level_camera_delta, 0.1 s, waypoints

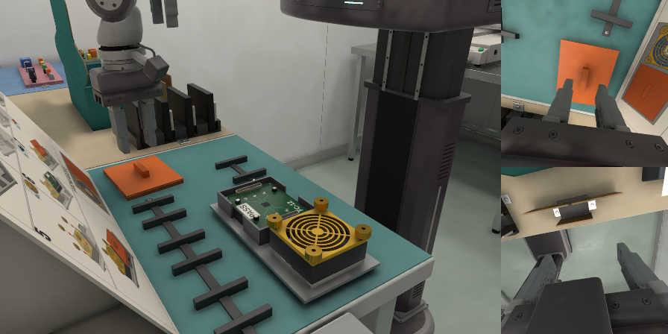R -225 115 1094, 0 100 0, -52 0 85, 94. L -192 250 605, 1 100 0, -81 1 -59, 35. Base. Camera 1173, -1 45 90, 100 2 0

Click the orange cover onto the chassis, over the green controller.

R501500500500500500500 L497507502500500501500 B500500500
